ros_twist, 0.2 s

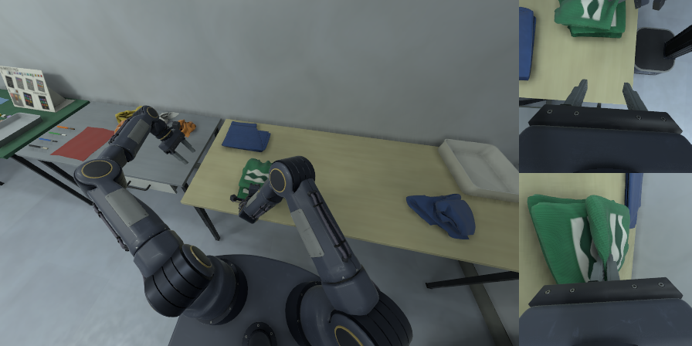R 521 133 79, 87 7 -49, 49 4 87, 5. L 527 459 232, 0 -50 -87, -100 0 0, 66. Base. Head 12 52. Camera 47 19 825, 60 13 -79, 21 -98 0

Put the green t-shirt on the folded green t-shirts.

right_twist: {linear: {x: -0.022, y: -0.001, z: -0.003}, angular: {x: 0.00, y: 0.00, z: 0.00}}
right_gripper: {position: 0.000}
left_twist: {linear: {x: 0.000, y: 0.000, z: 0.000}, angular: {x: 0.00, y: 0.00, z: 0.00}}
left_gripper: {position: 0.066}
cmd_vel: {linear: {x: 0.000, y: 0.000}, angular: {z: 0.00}}
head: {pan: 0.00, tilt: 0.00}
